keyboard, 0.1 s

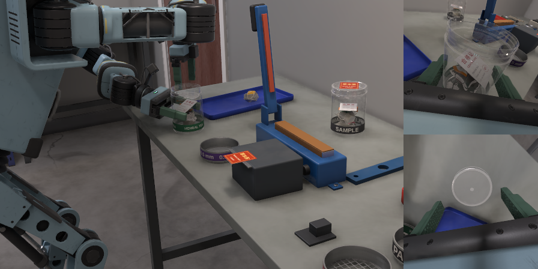R -80 462 1625, -1 100 -1, 34 2 94, 104. L -63 472 1364, 90 21 -39, -40 -1 -92, 81. Base. Camera 527, -2 37 93, 100 6 0

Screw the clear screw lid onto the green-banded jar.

L> x6
